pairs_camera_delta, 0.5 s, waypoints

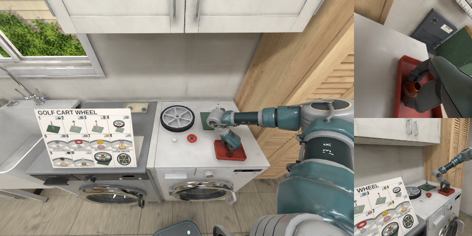R 289 159 662, 3 71 71, 91 27 -32, 31, tips 15 21 125, 24 67 126, 6 67 126, -10 43 56, -22 42 51. Base. Camera 1452, 0 -71 -71

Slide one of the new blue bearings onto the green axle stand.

position x=+0 y=+0 z=+0 rotation rx=+0.0 ry=-0.3 rz=-0.5 grip=+13 thumb thumb_x=+0 thumb_y=-4 thumb_z=+0 index index_x=+0 index_y=+6 index_z=+0 middle middle_x=+0 middle_y=+7 middle_z=+0 ring ring_x=+0 ring_y=-2 ring_z=+6 little little_x=+1 little_y=-2 little_z=+5 | base forward=+0 left=+0 turn_left=+0.1
